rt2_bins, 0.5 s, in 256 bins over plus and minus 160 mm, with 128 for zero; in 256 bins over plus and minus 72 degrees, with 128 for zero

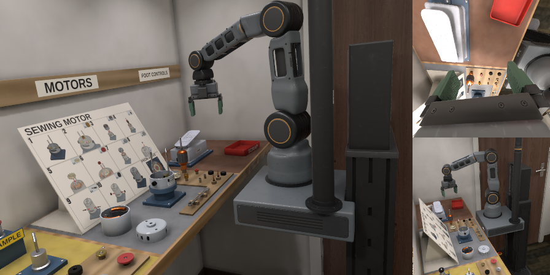R 382 -91 1057, 0 -1 -100, -95 -30 0, 94. Base. Camera -159 949 1230, 46 -86 -23, -89 -45 -10

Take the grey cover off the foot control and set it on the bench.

0 187 154 94 128 128 104 0 128 128 128
